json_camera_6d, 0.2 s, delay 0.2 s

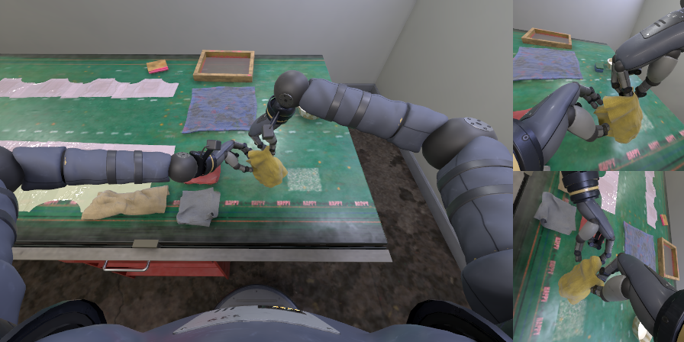R 38 -61 624, 31 59 75, -85 -18 50, 0, tips 15 38 125, 26 50 126, 8 52 126, -10 43 56, -22 42 51. L -22 -29 658, 76 37 53, 0 82 -57, 39, tips 15 -20 124, 23 -74 125, 6 -74 125, -10 -40 66, -22 -39 60. Base. Head 0 55. Camera 1498, 0 -57 -82
{"right": {"position": [0.038, -0.061, 0.624], "rotation": [-0.425, 0.790, -0.442, -0.849, -0.178, 0.498], "gripper": 0.000, "thumb": [0.015, 0.038, 0.125], "index": [0.026, 0.050, 0.126], "middle": [0.008, 0.052, 0.126], "ring": [-0.010, 0.043, 0.056], "little": [-0.022, 0.042, 0.051]}, "left": {"position": [-0.022, -0.029, 0.658], "rotation": [0.647, -0.438, -0.625, 0.003, 0.820, -0.572], "gripper": 0.039, "thumb": [0.015, -0.020, 0.124], "index": [0.023, -0.074, 0.125], "middle": [0.006, -0.074, 0.125], "ring": [-0.010, -0.040, 0.066], "little": [-0.022, -0.039, 0.060]}, "base": [0.000, 0.000, 0.000], "head": [0.001, 0.960]}

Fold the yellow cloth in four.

{"right": {"position": [0.038, -0.061, 0.623], "rotation": [-0.424, 0.790, -0.442, -0.849, -0.178, 0.498], "gripper": 0.000, "thumb": [0.018, 0.065, 0.114], "index": [0.020, 0.038, 0.121], "middle": [0.005, 0.039, 0.119], "ring": [-0.010, 0.044, 0.056], "little": [-0.021, 0.041, 0.051]}, "left": {"position": [-0.020, -0.029, 0.662], "rotation": [0.647, -0.438, -0.625, 0.003, 0.820, -0.572], "gripper": 0.027, "thumb": [0.015, -0.024, 0.124], "index": [0.023, -0.066, 0.125], "middle": [0.006, -0.066, 0.125], "ring": [-0.010, -0.041, 0.066], "little": [-0.021, -0.039, 0.060]}, "base": [0.000, 0.000, 0.000], "head": [0.000, 0.960]}
